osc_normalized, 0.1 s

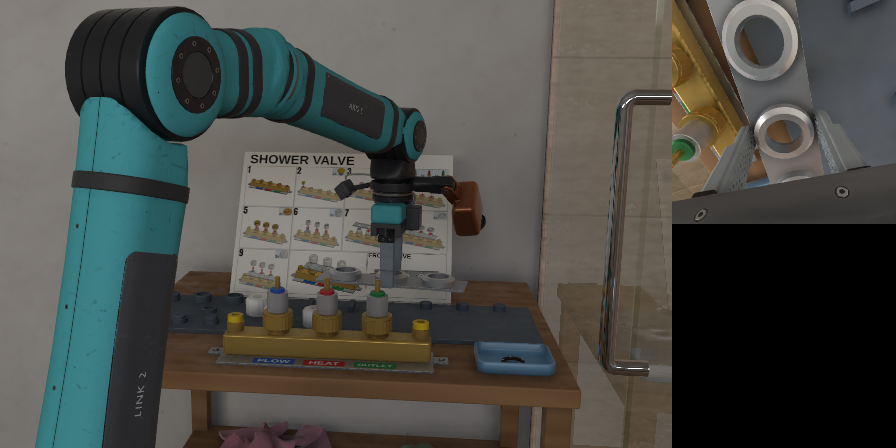R 600 -402 107, 0 0 -100, 93 -37 0, 57. Camera -603 -155 421, 97 -13 -19, -13 -99 1

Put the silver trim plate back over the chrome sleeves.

[-0.042, 0.068, 0.047, -0.001, 0.000, 0.025, 0.19]
